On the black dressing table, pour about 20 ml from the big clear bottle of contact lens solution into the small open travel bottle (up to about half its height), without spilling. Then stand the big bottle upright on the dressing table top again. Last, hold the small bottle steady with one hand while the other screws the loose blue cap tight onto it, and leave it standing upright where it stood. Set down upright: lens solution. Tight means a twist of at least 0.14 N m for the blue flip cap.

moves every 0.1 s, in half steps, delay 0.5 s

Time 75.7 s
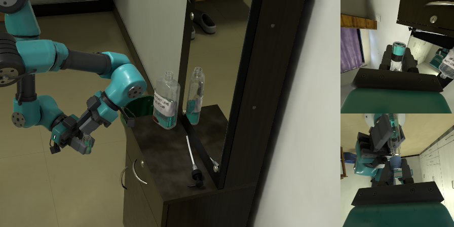C539 R458778573434571475535500406022 L463797571581525446555500583026

R500516500
R498518500 L500496500
R498518500
R498518500500504498500
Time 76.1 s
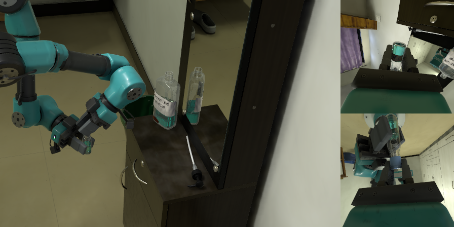C539 R458780572434571475535500406022 L463797571581525447555500583026

R498516500500508500500
R498514502502522500500
R496514504502538498500
R497516506500552498500
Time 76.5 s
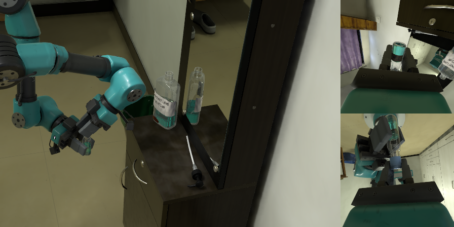C539 R458781572434571475535500406022 L463799571581526447555501583026

R495516508500560500500
R497516508502564500500
R497516508502566500500
R497516508500566500500
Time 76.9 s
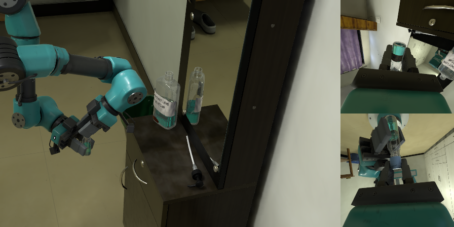C539 R458781573432571483524500403022 L463799571580526446555500583026

R499512508500566500500
R501506508500566500500
R503504508500564502500
R503504508500564502500
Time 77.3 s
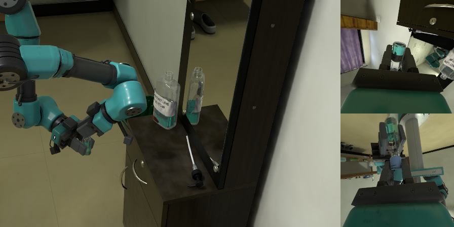C539 R458781574431571513481500402022 L463798571580525446556500583026

R504506506500564502500
R504506504502564502500
R504506504502564500500
R506504503500566500500
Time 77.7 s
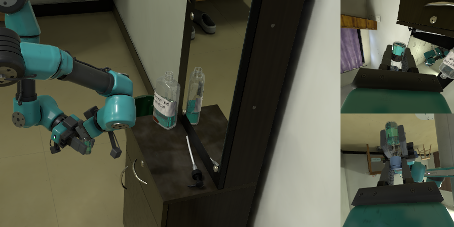C539 R459782576446572544437500422022 L463797571581525446555500583026

R506504503500564502500
R506504501500564502500
R506506500500560500500
R504506500500554500500
